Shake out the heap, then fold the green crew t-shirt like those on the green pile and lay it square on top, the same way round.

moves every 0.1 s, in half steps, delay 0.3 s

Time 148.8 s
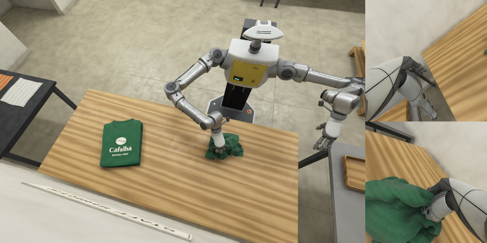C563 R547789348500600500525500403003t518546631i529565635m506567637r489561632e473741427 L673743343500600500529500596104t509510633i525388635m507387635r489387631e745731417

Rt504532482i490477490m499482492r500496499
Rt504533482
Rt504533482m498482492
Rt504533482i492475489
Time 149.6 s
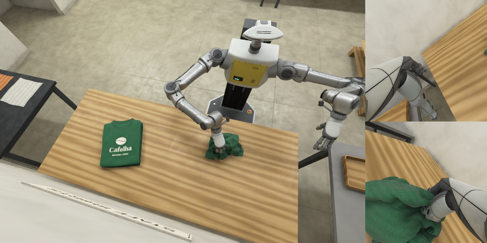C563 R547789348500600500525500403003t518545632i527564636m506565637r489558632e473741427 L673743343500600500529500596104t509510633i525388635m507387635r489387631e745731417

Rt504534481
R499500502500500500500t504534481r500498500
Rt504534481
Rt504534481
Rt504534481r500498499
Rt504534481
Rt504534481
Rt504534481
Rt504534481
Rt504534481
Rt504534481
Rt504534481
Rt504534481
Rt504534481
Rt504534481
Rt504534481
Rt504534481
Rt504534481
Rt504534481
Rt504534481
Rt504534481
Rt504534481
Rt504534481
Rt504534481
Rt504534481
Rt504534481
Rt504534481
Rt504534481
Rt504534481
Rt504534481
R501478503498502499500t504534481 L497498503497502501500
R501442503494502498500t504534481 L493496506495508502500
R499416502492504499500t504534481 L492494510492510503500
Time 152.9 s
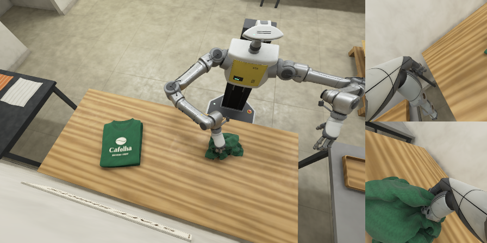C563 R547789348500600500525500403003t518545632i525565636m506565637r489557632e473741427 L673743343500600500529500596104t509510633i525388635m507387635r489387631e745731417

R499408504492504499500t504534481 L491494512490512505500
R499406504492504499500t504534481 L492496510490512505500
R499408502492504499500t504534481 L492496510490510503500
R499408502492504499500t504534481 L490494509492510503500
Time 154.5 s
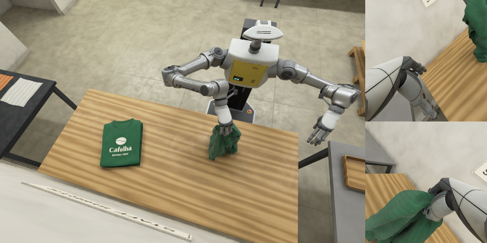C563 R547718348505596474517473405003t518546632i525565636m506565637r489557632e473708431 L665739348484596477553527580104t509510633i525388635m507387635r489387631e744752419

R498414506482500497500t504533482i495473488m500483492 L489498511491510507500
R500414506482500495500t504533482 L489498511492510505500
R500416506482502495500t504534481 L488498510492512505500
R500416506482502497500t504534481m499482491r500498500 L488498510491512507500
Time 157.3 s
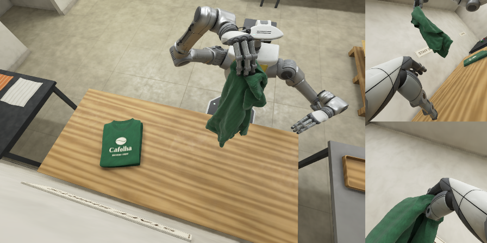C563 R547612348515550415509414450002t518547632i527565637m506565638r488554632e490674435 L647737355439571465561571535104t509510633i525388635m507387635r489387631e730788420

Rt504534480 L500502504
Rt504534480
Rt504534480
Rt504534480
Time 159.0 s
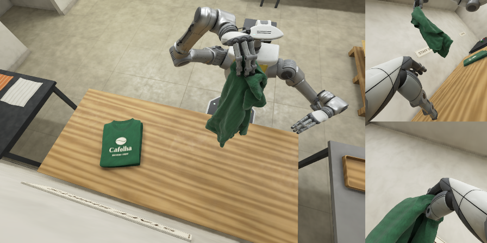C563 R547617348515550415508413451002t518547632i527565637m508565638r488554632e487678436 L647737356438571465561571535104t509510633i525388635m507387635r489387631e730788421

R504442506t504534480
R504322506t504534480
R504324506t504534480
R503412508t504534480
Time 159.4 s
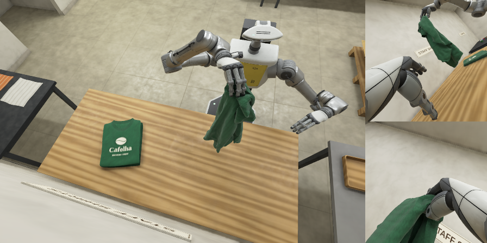C563 R546635348514549414507413451002t518547632i527565637m508565638r488554632e479687437 L646737355439571465561571535104t509510633i525388635m507387635r489387631e730788420

R496556500t504534480
R492676499t504534480e410598511
R494712500t504534480
R499632504500498500500t504534480
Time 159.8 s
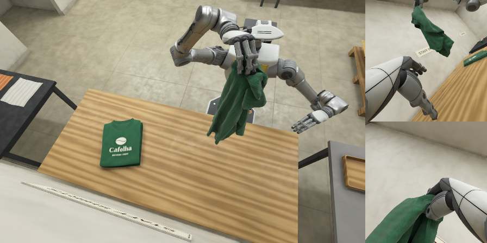C563 R547617348514550415508413450002t518547632i527565637m508565638r488554632e488677436 L647737356438571465561571535104t509510633i525388635m507387635r489387631e730788420

R503504508t504534480
R506364507t504534480
R504312506t504534480
R504372506t504534480
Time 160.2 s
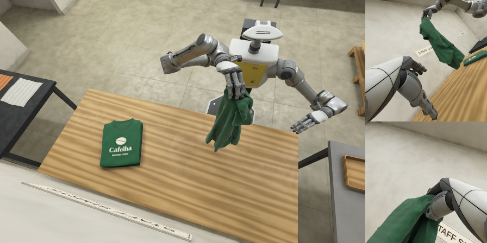C563 R546642348515549414508413451002t518547632i527565637m508565638r488554632e476691438 L646737355439571465561571535104t509510633i525388635m507387635r489387631e730788420

R499498504t504534480
R492640499t504534480e432578510
R492716499t504534480e408614516
R497694501t504534480
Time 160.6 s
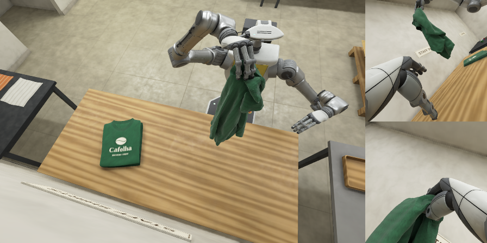C563 R548620348515550415509414450002t518547632i527565637m508565638r488554632e486678436 L647737356438571465561571535104t509510633i525388635m507387635r489387631e730788420

R502624505t504534480
R506556507t504534480
Rt504534480
Rt504534480
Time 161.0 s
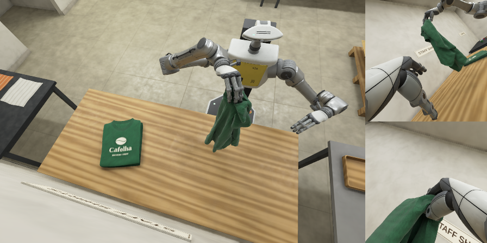C563 R546655348515549414508413452002t518547632i527565637m508565638r488554632e471697439 L646737355439571465561571535104t509510633i525388635m507387635r489387631e730788420

R499500504t504534480
Rt504534480
Rt504534480
Rt504534480
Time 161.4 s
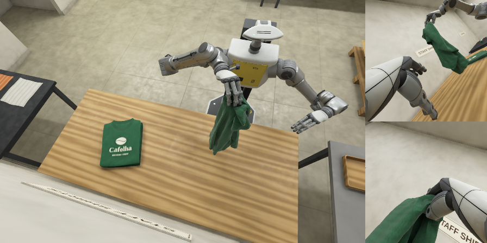C563 R547657348515550415508413451002t518547632i527565637m508565638r488554632e471698440 L647737355439571465561571535104t509510633i525388635m507387635r489387631e730788420

Rt504534480
Rt504534480
Rt504534480
Rt504534480
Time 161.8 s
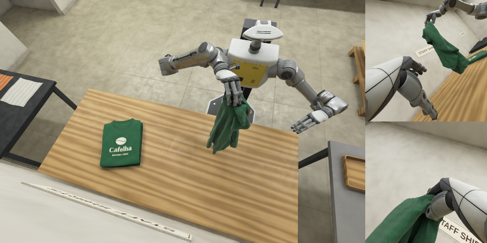C563 R547657348515550415508413451002t518547632i527565637m508565638r488554632e471698440 L647737355439571465561571535104t509510633i525388635m507387635r489387631e730788420

Rt504534480
Rt504534480
Rt504534480
Rt504534480
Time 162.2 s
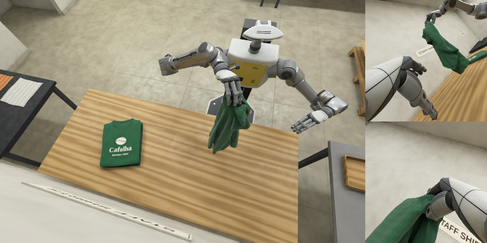C563 R547657348515550415508413451002t518547632i527565637m508565638r488554632e471698440 L647737355439571465561571535104t509510633i525388635m507387635r489387631e730788420

Rt504534480
Rt504534480
Rt504534480
Rt504534480
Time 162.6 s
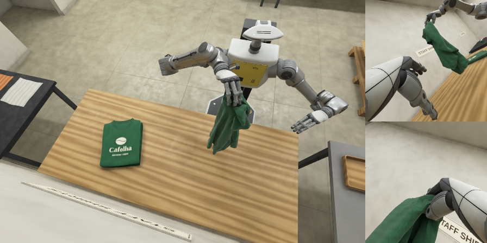C563 R547657348515550415508413451002t518547632i527565637m508565638r488554632e471698440 L647737355439571465561571535104t509510633i525388635m507387635r489387631e730788420

Rt504534480
Rt504534480
Rt504534480 L497500501502502501500t500498500i500502500m500502500r500502500
Rt504534480 L481500499512502509500t501495501i500505501m500505500r500505500
Rt504534480 L465498495522504515500t501492500i500508500m500508500r500508500
Rt504534480 L455498494529506520500t501491500i500509500m500510500r500510500
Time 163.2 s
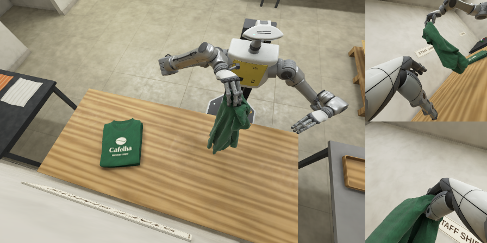C563 R547657348515550415508413451002t518547632i527565637m508565638r488554632e471698440 L647737355438571466561571535104t509509633i525388635m507388635r489387631e730788420

Rt504534480 L453498493531506520500t502490500i500510500m500511500r500511500
Rt504534480 L453498493531504520500t502490500i500510500m500511500r500511500e471512470
Rt504534480 L455498494531504520500t502489500i500511500m500511500r500511500e468514471
Rt504534480 L455498494529504520500t502489500i500511500m500511500r500511500
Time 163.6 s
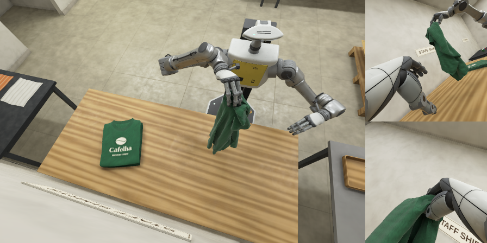C563 R547657348515550415508413451002t518547632i527565637m508565638r488554632e471698440 L638737354429568481554570546083t511499634i525400635m506399635r489399631e727789415

Rt504534480 L455500494529504520500t500495500i500502500m500501500r500505500
Rt504534480 L453500493529504520500t501481498i499509499m500505499r500504500
Rt504534480 L453500495531506520500t500499500i500502500m500502500
Rt504534480 L455500495531506520500t500497500i500503500
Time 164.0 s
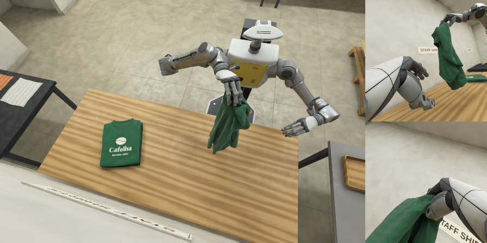C563 R547657348515550415508413451002t518547632i527565637m508565638r488554632e471698440 L628736353420559497546566560059t513486634i525412636m506411635r489412631e721791409

Rt504534480 L455500495529504520500t499506501m500501501
Rt504534480 L455500494529504520500m500501500
Rt504534480 L453502493529504520500
Rt504534480 L453502495531504520500i500499500
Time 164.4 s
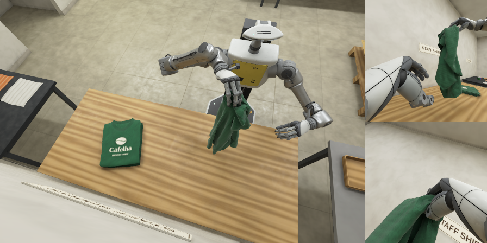C563 R547657348515550415508413451002t518547632i527565637m508565638r488554632e471698440 L618735352412546512540557571052t513482634i524415635m506413635r489413631e713795405

Rt504534480 L455502495531504520500t500501500
Rt504534480 L455500495529504520500e442532490
Rt504534480 L453500495529504520500
Rt504534480 L453502495529504520500
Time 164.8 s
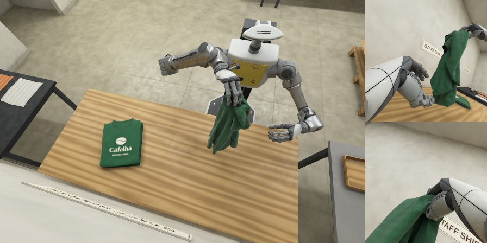C563 R547657348515550415508413451002t518547632i527565637m508565638r488554632e471698440 L608735351407530524535546581053t513483634i525414635m506414635r489413631e704800402

Rt504534480 L453502495531504520500
Rt504534480 L454502497531504520500
Rt504534480 L454502497531506520500
Rt504534480 L452502497529506520500
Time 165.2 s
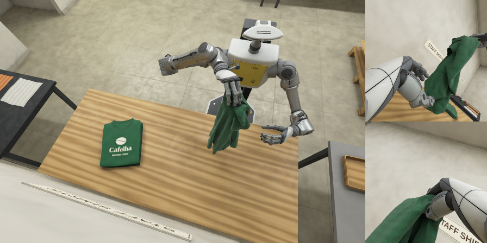C563 R547657348515550415508413451002t518547632i527565637m508565638r488554632e471698440 L599734350406510531533532589054t513484634i525414635m506414635r489413631e692806401

Rt504534480 L452504497529504520500
Rt504534480 L452502497529504520500
Rt504534480 L451502498531504518500
Rt504534480 L451502498531504518500
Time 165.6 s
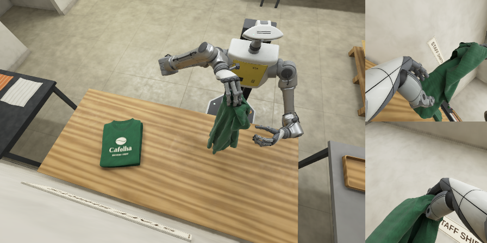C563 R547657348515550415508413451002t518547632i527565637m508565638r488554632e471698440 L589734349407490535533518593054t513484634i525414635m506414635r489413631e679812402

Rt504534480 L456502498527504519500
Rt504534480 L503502499500500500500
Rt504534480 L500500500
Rt504534480
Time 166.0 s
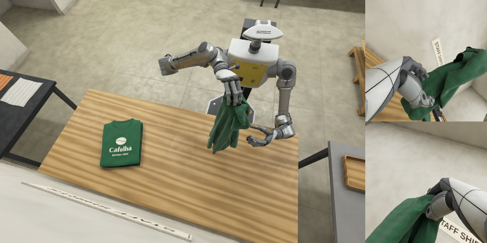C563 R547657348515550415508413451002t518547632i527565637m508565638r488554632e471698440 L584733348409479535534509594054t513484634i525414635m506414635r489413631e671814403

Rt504534480
Rt504534480
Rt504534480
Rt504534480
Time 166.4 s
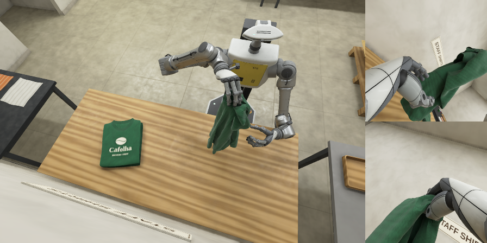C563 R547657348515550415508413451002t518547632i527565637m508565638r488554632e471698440 L584733348409479535534509594054t513484634i525414635m506414635r489413631e671814403

Rt504534480
Rt504534480
Rt504534480
Rt504534480
Rt504534480
R500502500t504534480e498498499 Le502496505
Rt504534480e498494499 L501502503
Rt504534480e495492502 L501502503e504492512
Rt504534480e495492502 Le504490512
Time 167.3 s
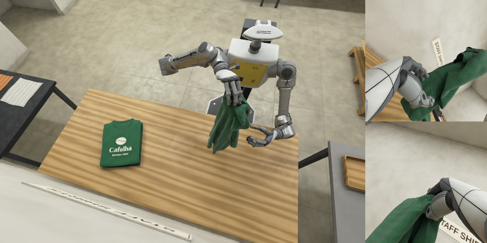C563 R547657348515550415508413451002t518547632i527565637m508565638r488554632e471698440 L583733348409479535534509594054t513484634i525414635m506414635r489413631e671814403

R502500505t504534480e493490502 Le506486513
Rt504534480e493488502 Le509484516
Rt504534480e493486502 Le508482518
Rt504534480e493486502 L501502503e507480520
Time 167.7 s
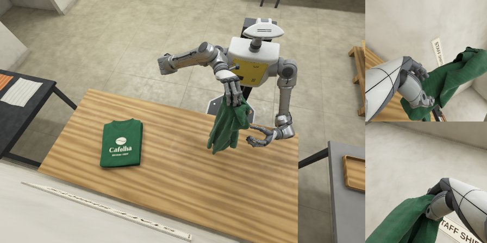C563 R547657348515550415508413451002t518547632i527565637m508565638r488554632e469696440 L583733348409479535534509594054t513484634i525414635m506414635r489413631e672812406

Rt504534480e493484502 Le509478521
Rt504534480e490484503 Le509474521
Rt504534480e490482503 Le510472523
Rt504534480e490480503 Le510470523
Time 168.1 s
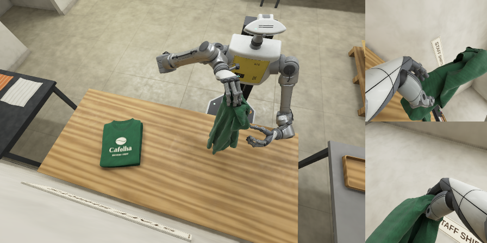C563 R547657348515550414508413451002t518547632i527565637m508565638r488554632e468693441 L583733348409479535534509594054t513484634i525414635m506414635r489413631e673808410

Rt504534480e490480503 Le510468523
Rt504534480e491482501 Le510466523
Rt504534480e491482501 Le508466523
R501502503t504534480e493480502 Le508466523
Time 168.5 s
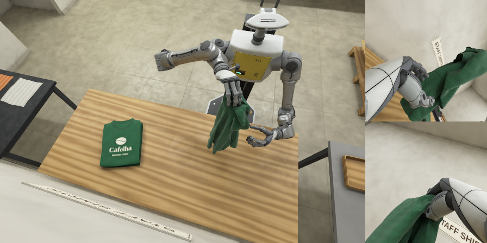C563 R547657348515550414508413451002t518547632i527565637m508565638r488554632e466689441 L583733348409479535534509594054t513484634i525414635m506414635r489413631e675802415

Rt504534480e492480503 Le507464520
Rt504534480e493482502 Le507464520
Rt504534480e493482502 Le508464518
Rt504534480e493484502 Le506464517
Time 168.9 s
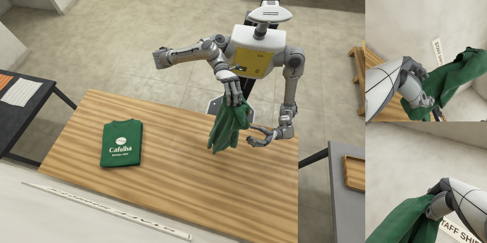C563 R547658348515550414508413451002t518547632i527565637m508565638r488554632e464685442 L584733348409479535534509594054t513484634i525414635m506414635r489413631e677795419

Rt504534480e493484502 Le504464517
Rt504534480e496484500 Le502464516
Rt504534480e496484500 Le502464516
Rt504534480e496484500 Le501464515
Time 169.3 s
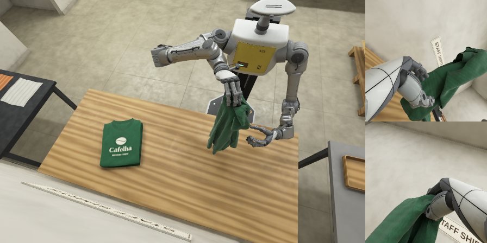C563 R547658348515550414508413451002t518547632i527565637m508565638r488554632e463681442 L584733348409479535534509594054t513484634i525414635m506414635r489413631e678787423

Rt504534480e496484500 Le499464515
Rt504534480e496486500 Le497464514
R500500504t504534480e497486501 Le497464514
Rt504534480e497486501 Le497464514
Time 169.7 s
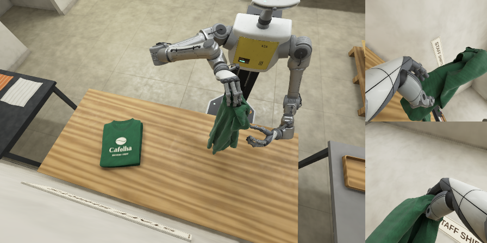C563 R547658348515550414508413451002t518547632i527565637m508565638r488554632e462678443 L583733348409479535534509594054t513484634i525414635m506414635r489413631e678780426

Rt504534480e497486501 Le495464513
Rt504534480e497488501 Le493464512
R501498503t504534480e500490500 Le494470510
Rt504534480e500492500 L502500501e495476507
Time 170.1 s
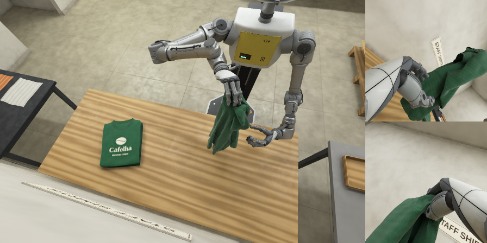C563 R547658348515550415508413451002t518547632i527565637m508565638r488554632e461675443 L583733348409479535534509594054t513484634i525414635m506414635r489413631e677773430

Rt504534480e500492500 Le496482505
Rt504534480e500494500 Le497484503
Rt504534480 L501498503
Rt504534480e500496500 Le497490501
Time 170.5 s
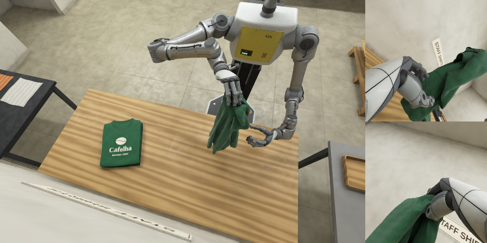C563 R546658348515550415508413451002t518547632i527565637m508565638r488554632e461673444 L584733348409479535534509594054t513484634i525414635m506414635r489413631e676768431

Rt504534480
Rt504534480
Rt504534480
Rt504534480
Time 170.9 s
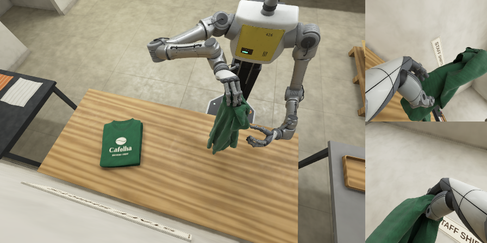C563 R547657348515550415508413451002t518547632i527565637m508565638r488554632e461672444 L584733348409479535534509594054t513484634i525414635m506414635r489413631e676765432

Rt504534480
Rt504534480
Rt504534480
Rt504534480
Rt504534480
Rt504534480
Rt504534480 L497500503502500501500t500498500i500502500m500502500r500502500
Rt504534480 L482496508505500504500t501495500i500505500m500505500r500505500
Rt504534480 L465490512510502506500r500505500
Rt504534480 L456486515512502509500t501496500i500505500m500505500r500505500
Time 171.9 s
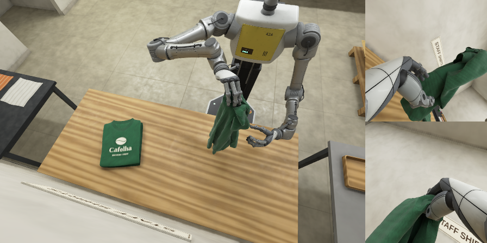C563 R547657348515550415508413451002t518547632i527565637m508565638r488554632e461672444 L584733348409479535534509594054t513484634i525414635m506414635r489413631e676766432

Rt504534480 L456486515512502509500t501490498i500505499
Rt504534480 L458488516512500507500t500499500i500501500m500501500r500501500e489500496
Rt504534480 L458488516512500507500t500496500i500503500m500502500r500501500e502494488
Rt504534480 L466490515t499503501i500499501m501500500e502496490
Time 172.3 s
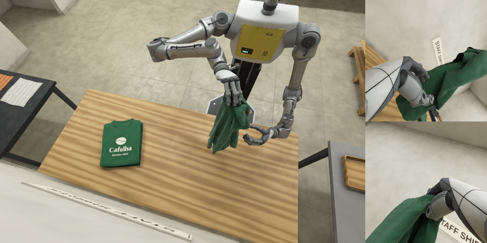C563 R546657348515550415508413451002t518547632i527565637m508565638r488554632e461672444 L576731350410472534534504594043t514479634i524420635m506420635r489419631e670767433

Rt504534480 L473490513m500499500
Rt504534480 L475490514m500499500
Rt504534480 L475490514
Rt504534480 L475490514t500501500e494498493
